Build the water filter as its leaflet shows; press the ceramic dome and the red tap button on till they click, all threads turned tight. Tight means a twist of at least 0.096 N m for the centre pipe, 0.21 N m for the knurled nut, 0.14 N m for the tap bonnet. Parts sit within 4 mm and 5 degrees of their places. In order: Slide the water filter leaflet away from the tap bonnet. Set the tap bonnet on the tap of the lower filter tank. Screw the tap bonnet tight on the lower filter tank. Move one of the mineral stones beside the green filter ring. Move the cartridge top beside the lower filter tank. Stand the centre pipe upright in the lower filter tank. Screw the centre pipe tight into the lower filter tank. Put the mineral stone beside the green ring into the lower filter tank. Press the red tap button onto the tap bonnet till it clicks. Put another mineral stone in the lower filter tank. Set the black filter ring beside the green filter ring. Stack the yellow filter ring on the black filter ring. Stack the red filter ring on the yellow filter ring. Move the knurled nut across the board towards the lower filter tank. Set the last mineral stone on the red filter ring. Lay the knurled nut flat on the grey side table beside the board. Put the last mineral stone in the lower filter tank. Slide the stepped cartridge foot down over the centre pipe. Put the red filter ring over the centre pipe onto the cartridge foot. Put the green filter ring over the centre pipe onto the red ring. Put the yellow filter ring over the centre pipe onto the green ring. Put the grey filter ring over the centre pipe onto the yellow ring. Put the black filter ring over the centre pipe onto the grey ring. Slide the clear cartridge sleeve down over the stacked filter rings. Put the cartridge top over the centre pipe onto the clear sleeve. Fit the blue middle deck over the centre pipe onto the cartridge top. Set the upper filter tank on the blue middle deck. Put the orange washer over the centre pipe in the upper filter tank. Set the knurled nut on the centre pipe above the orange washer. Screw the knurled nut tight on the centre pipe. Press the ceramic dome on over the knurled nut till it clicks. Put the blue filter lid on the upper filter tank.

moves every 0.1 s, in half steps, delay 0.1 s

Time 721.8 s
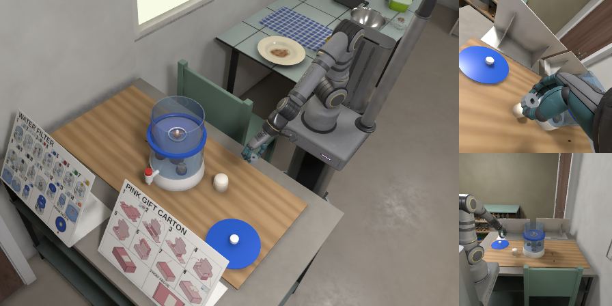C549 R546775482500600499410499457026t513520604i520558605m505558605e614685543

R382418544500516500500
R382420542500516500500
R382420542500516500500
R382420544500516502500
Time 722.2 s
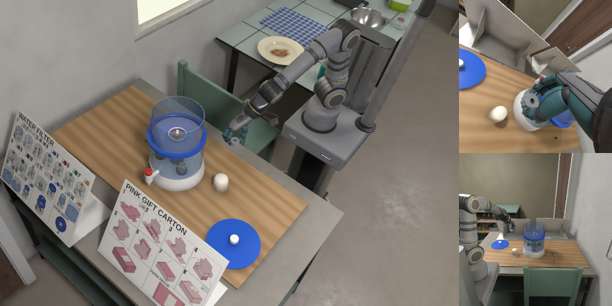C549 R527762489500600499406499465026t513520604i520558605m505558605e611685543

R382420544500516502500
R376432545500518502500
R372450545500518502500
R371486548500520500500
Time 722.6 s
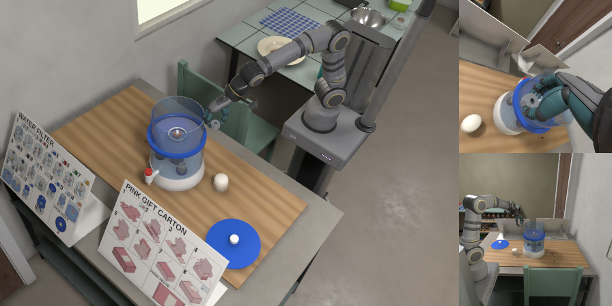C549 R509750496499600499404499473026t513520604i520558605m505558605e603687543

R376522545500518502500
R386562542500516502500
R400588536500514502500e413554494
R415598532500512502500
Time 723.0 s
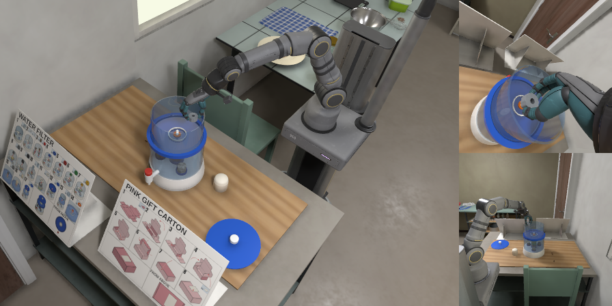C549 R490754503499600499402499483026t513520604i520558605m505558605e589693541

R432594524498510502500
R452578518498508502500
R471562511
R487540506
